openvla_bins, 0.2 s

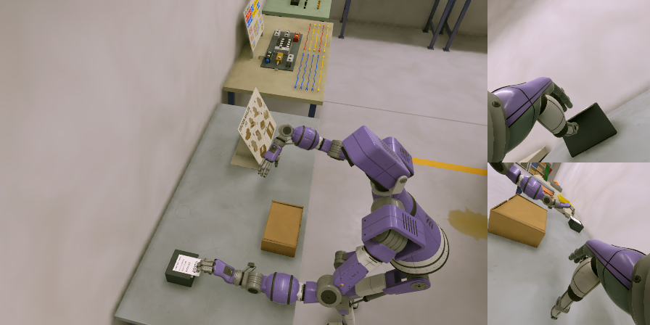R 138 39 1826, -13 80 59, -60 41 -69, 96, tips 16 -12 123, 21 104 125, 4 106 125, -13 107 121. L -167 440 1453, -86 20 48, 46 70 54, 32, tips 15 -23 124, 21 -70 125, 4 -70 125, -12 -71 121. Base. Camera 2202, 2 -71 -71

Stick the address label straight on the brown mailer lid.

128 128 128 128 128 128 255 128 128 128 128 128 128 128 128 128 128 128 128 117 126 130 128 128 128 87 128 128 128 128 128 128 128 128 128 128 128 128 128 128 128
